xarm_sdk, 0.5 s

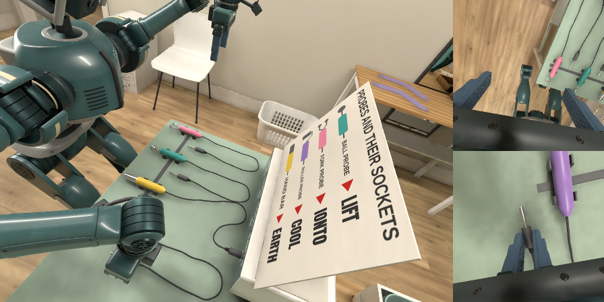R 396 -391 24, -20 1 -98, 8 100 -1, 14. L 404 182 278, 0 0 -100, 0 -100 0, 110. Base. Camera 532 -544 572, -2 71 -70, 96 22 20
right.set_servo_cartesian([395.6, -391.2, 24.5, -179.6, -11.5, 175.2])
right.set_gripper_position(107)
left.set_servo_cartesian([403.8, 182.1, 278.1, 180.0, 0.0, 0.0])
left.set_gripper_position(850)
base.move(0.0, 0.0, 0.0)

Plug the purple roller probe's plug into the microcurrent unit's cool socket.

right.set_servo_cartesian([417.8, -362.2, 76.9, -180.1, -11.9, 214.0])
right.set_gripper_position(0)
left.set_servo_cartesian([403.8, 182.2, 278.1, 180.0, 0.0, 0.0])
base.move(0.3, 0.0, 0.0)
